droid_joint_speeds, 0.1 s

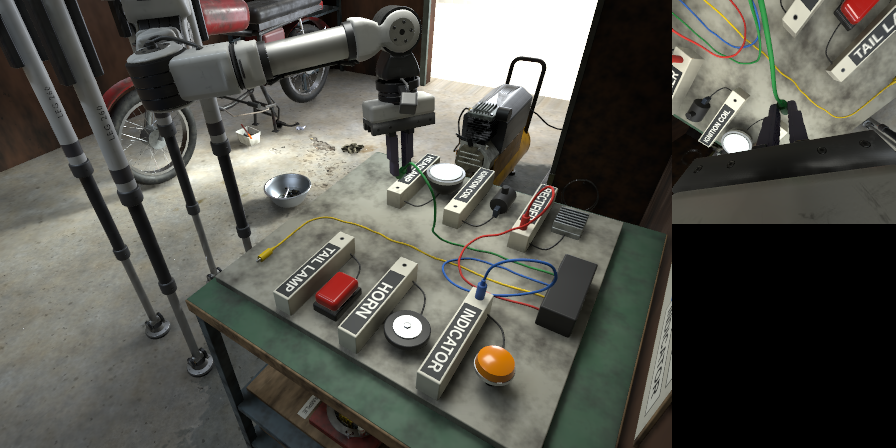R joints 41 93 -84 87 -95 95 82, 832 12 167, 12 -9 -99, -59 -81 0, 12. Torso joints 641. Base. Camera 1157 -576 558, -50 61 -61, 80 60 -6

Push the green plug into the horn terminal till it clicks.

[0.38, 0.02, -0.18, 0.29, -0.66, -0.64, -0.84, 1.00, 0.000, 0.000, 0.000, 0.00]
